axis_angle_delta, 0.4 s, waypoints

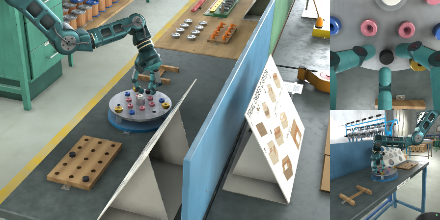R 560 -43 70, 0 0 -100, -29 96 0, 31, tips 0 -23 152, 21 12 152, -21 12 152. Base. Camera -131 -1537 940, 39 77 -50, 89 -45 1

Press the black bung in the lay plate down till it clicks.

position: 0.0 0.0 0.9; gripper: 3.2; thumb: 0.0 0.0 0.0; index: 0.0 0.0 0.0; middle: 0.0 0.0 0.0
base: 0.0 0.0 0.0
